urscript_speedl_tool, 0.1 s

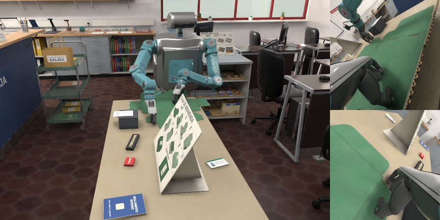R -77 709 1509, -3 97 25, 12 25 -96, 28, tips 16 17 107, 16 76 108, 6 44 74. L 78 717 1827, 0 100 1, 39 -1 92, 27, tips 16 -18 106, 16 -76 107, 6 -43 74. Base. Camera 715, 0 39 92, 100 0 0

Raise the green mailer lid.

speedl(in_tool([-0.015, 0.035, -0.035, 0.00, 0.00, 0.00]), a=5) # right
rq_move(184) # right
set_thumb([0.000, 0.000, 0.000]) # right
set_index([0.005, 0.013, 0.009]) # right
set_middle([0.000, 0.000, 0.000]) # right
speedl(in_tool([0.000, 0.000, 0.000, 0.00, 0.00, 0.00]), a=5) # left
rq_move(170) # left
set_thumb([0.000, 0.000, 0.000]) # left
set_index([0.001, -0.012, -0.001]) # left
set_middle([0.000, 0.000, 0.000]) # left
set_base([0.000, 0.000, 0.00])
